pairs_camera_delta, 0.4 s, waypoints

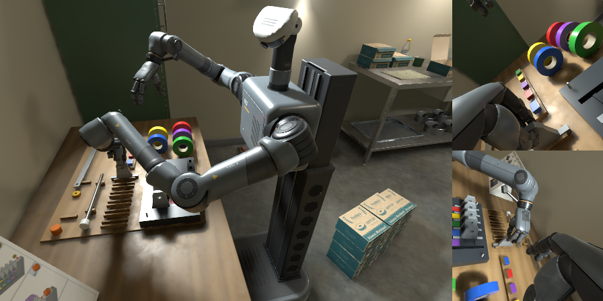R -310 -216 1036, -2 83 56, -58 45 -68, 96, tips 17 -13 122, 29 106 123, 6 107 125, -13 41 67. L -392 46 952, -3 81 59, 16 58 -80, 8, tips 17 -33 124, 24 -57 126, 6 -59 125, -13 -40 66. Base. Camera 673, 2 -83 -56

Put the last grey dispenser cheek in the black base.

R: position x=+0 y=+0 z=+0 thumb thumb_x=+0 thumb_y=+0 thumb_z=+0 index index_x=+0 index_y=+0 index_z=+0 middle middle_x=+0 middle_y=+0 middle_z=+0 ring ring_x=+0 ring_y=-1 ring_z=+0 | L: position x=+0 y=-7 z=-6 grip=-8 thumb thumb_x=+0 thumb_y=-7 thumb_z=-2 index index_x=+0 index_y=+7 index_z=-2 middle middle_x=+0 middle_y=+4 middle_z=-1 ring ring_x=+0 ring_y=+0 ring_z=-1 | base forward=+0 left=+0 turn_left=+0.0
